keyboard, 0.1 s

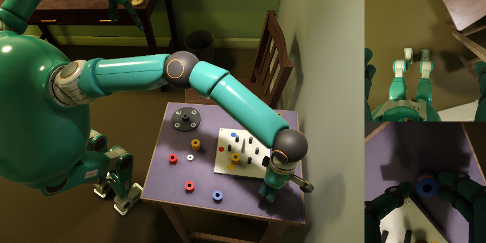R 165 738 279, 0 100 -1, -65 0 -76, 33, tips 0 -26 145, 12 25 147, -12 25 147. L -289 561 902, 0 100 0, 80 0 -60, 126, tips 0 75 145, 12 -74 147, -12 -74 147. Base. Camera 768, -10 80 58, 99 13 0

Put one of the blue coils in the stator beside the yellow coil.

R> f1 x1 thumb 0 3 0 index 0 -2 0 middle 0 -4 0
